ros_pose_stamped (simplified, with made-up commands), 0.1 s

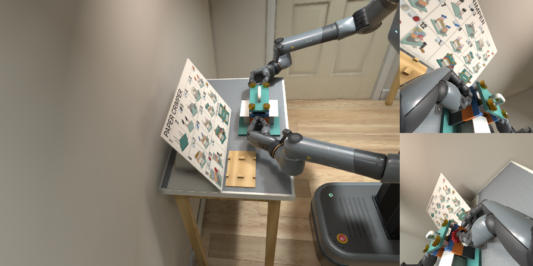R 512 -243 888, 5 100 0, 99 -5 -16, 10, tips 17 33 123, 25 61 124, 6 59 124, -13 40 66. L 525 -20 887, -6 -100 0, -98 5 18, 0, tips 15 -41 123, 24 -51 125, 6 -51 125, -13 -41 61. Base. Camera 566 772 1609, 17 -70 -69, -99 -10 -14
right_pose: {position: {x: 0.5120, y: -0.2425, z: 0.8878}, orientation: {x: -0.551, y: -0.442, z: -0.472, w: 0.527}}
right_gripper: {position: 0.0104}
right_thumb: {thumb_x: 0.0168, thumb_y: 0.0333, thumb_z: 0.1232}
right_index: {index_x: 0.0248, index_y: 0.0613, index_z: 0.1242}
right_middle: {middle_x: 0.0056, middle_y: 0.0591, middle_z: 0.1242}
right_ring: {ring_x: -0.0131, ring_y: 0.0405, ring_z: 0.0665}
left_pose: {position: {x: 0.5248, y: -0.0204, z: 0.8866}, orientation: {x: 0.530, y: -0.470, z: 0.438, w: 0.554}}
left_gripper: {position: 0.0000}
left_thumb: {thumb_x: 0.0154, thumb_y: -0.0408, thumb_z: 0.1226}
left_index: {index_x: 0.0239, index_y: -0.0514, index_z: 0.1249}
left_middle: {middle_x: 0.0056, middle_y: -0.0511, middle_z: 0.1246}
left_ring: {ring_x: -0.0133, ring_y: -0.0414, ring_z: 0.0610}
base: {forward: 0.0000, left: 0.0000, turn_left: 0.000}

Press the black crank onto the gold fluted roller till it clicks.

right_gripper: {position: 0.0044}
right_thumb: {thumb_x: 0.0168, thumb_y: 0.0355, thumb_z: 0.1232}
right_index: {index_x: 0.0248, index_y: 0.0573, index_z: 0.1242}
right_middle: {middle_x: 0.0056, middle_y: 0.0551, middle_z: 0.1242}
right_ring: {ring_x: -0.0132, ring_y: 0.0404, ring_z: 0.0660}
left_pose: {position: {x: 0.5248, y: -0.0204, z: 0.8867}, orientation: {x: 0.530, y: -0.470, z: 0.438, w: 0.554}}
left_thumb: {thumb_x: 0.0155, thumb_y: -0.0428, thumb_z: 0.1221}
left_index: {index_x: 0.0239, index_y: -0.0508, index_z: 0.1247}
left_middle: {middle_x: 0.0056, middle_y: -0.0504, middle_z: 0.1243}
left_ring: {ring_x: -0.0135, ring_y: -0.0414, ring_z: 0.0605}
